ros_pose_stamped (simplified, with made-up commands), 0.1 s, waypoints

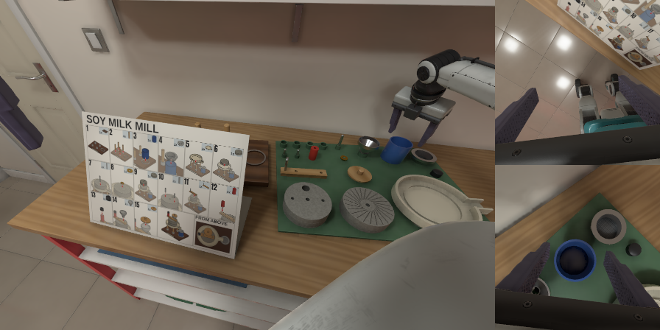R 353 -794 112, 2 -42 -91, -100 -5 0, 86. L 416 145 373, 0 0 -100, 0 -100 0, 128. Base. Head -30 43. Camera 142 -41 495, 63 -37 -68, -50 -87 0
right_pose: {position: {x: 0.3528, y: -0.7943, z: 0.1115}, orientation: {x: 0.708, y: -0.673, z: 0.156, w: 0.148}}
right_gripper: {position: 0.0862}
left_pose: {position: {x: 0.4155, y: 0.1453, z: 0.3733}, orientation: {x: -1.000, y: 0.000, z: -0.001, w: 0.000}}
left_gripper: {position: 0.1280}
base: {forward: 0.0000, left: 0.0000, turn_left: 0.000}
head: {pan: -0.525, tilt: 0.752}

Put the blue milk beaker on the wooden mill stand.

right_pose: {position: {x: 0.3525, y: -0.7944, z: 0.0915}, orientation: {x: 0.709, y: -0.671, z: 0.158, w: 0.148}}
left_pose: {position: {x: 0.4158, y: 0.1449, z: 0.3738}, orientation: {x: -1.000, y: 0.000, z: -0.001, w: 0.000}}
head: {pan: -0.517, tilt: 0.752}
